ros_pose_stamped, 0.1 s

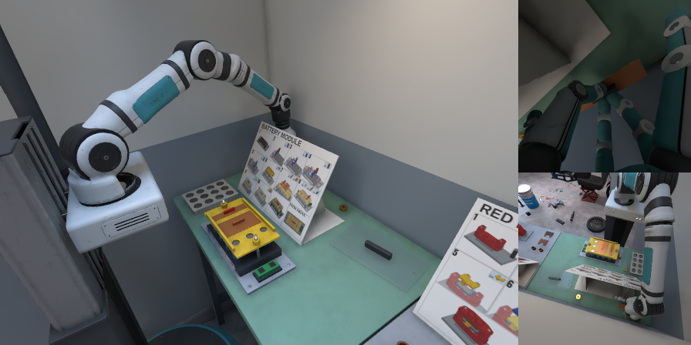R 718 214 85, 8 -1 -100, 100 -4 8, 3, tips 0 -9 146, 98 -32 141, 6 8 147, -6 8 147, -99 -32 141. Base. Camera 124 -721 656, 38 78 -49, 87 -48 -10
pose: {position: {x: 0.7179, y: 0.2143, z: 0.0852}, orientation: {x: 0.722, y: 0.691, z: 0.024, w: 0.032}}
gripper: {position: 0.0031}
thumb: {thumb_x: 0.0000, thumb_y: -0.0090, thumb_z: 0.1463}
index: {index_x: 0.0980, index_y: -0.0320, index_z: 0.1406}
middle: {middle_x: 0.0062, middle_y: 0.0078, middle_z: 0.1465}
ring: {ring_x: -0.0060, ring_y: 0.0076, ring_z: 0.1466}
little: {little_x: -0.0985, little_y: -0.0320, little_z: 0.1405}
base: {forward: 0.0000, left: 0.0000, turn_left: 0.000}

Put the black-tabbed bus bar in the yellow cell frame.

pose: {position: {x: 0.7166, y: 0.2304, z: 0.1340}, orientation: {x: 0.746, y: 0.665, z: 0.014, w: 0.037}}
gripper: {position: 0.0000}
thumb: {thumb_x: 0.0000, thumb_y: 0.0060, thumb_z: 0.1363}
index: {index_x: 0.0925, index_y: -0.0304, index_z: 0.1435}
middle: {middle_x: -0.0022, middle_y: -0.0033, middle_z: 0.1379}
ring: {ring_x: 0.0025, ring_y: -0.0036, ring_z: 0.1379}
little: {little_x: -0.0942, little_y: -0.0302, little_z: 0.1431}
base: {forward: -0.0001, left: 0.0000, turn_left: 0.000}
